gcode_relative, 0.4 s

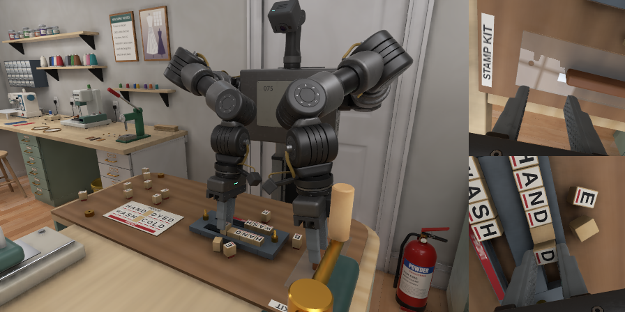R 590 -23 55, 16 -2 -99, 98 -12 16, 23. L 659 214 86, 4 14 -99, -99 13 -2, 40. Base. Camera 1159 269 433, -86 -40 -30, -41 91 -2

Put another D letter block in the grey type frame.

T1 G91 G1 X3.6 Y1.5 Z-7.0 A0.7 B6.3 C0.1 S19.5
